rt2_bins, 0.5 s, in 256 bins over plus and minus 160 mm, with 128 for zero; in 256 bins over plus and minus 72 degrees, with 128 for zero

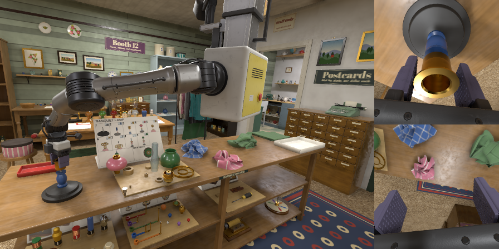R 351 -435 587, 0 0 -100, 0 -100 0, 94. L 556 516 148, 0 0 -100, -99 -10 0, 51. Base. Camera -319 811 524, 56 -80 -23, -81 -58 6

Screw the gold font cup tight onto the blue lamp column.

0 128 128 128 128 128 128 0 128 128 120 128 128 128 144 128 128 128
